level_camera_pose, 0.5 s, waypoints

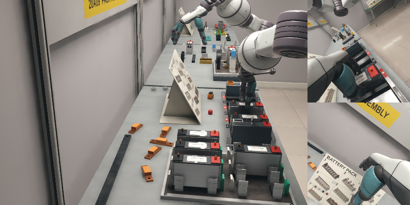R 172 326 1707, 0 100 0, -100 0 8, 119, tips 21 -14 152, 30 130 154, 6 130 155. L 420 569 1513, 0 100 2, -15 2 -99, 51, tips 22 -21 154, 30 -92 155, 6 -92 155. Base. Camera 660, 0 35 94, 100 0 0
R543582677500600500400500508119t500500500i500500500m500500500 L605642628500600502485502401051t500500500i500500500m500500500 B500500500

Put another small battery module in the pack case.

R543581677 L599629620499600500485500401065t500505500i500491500m500491500
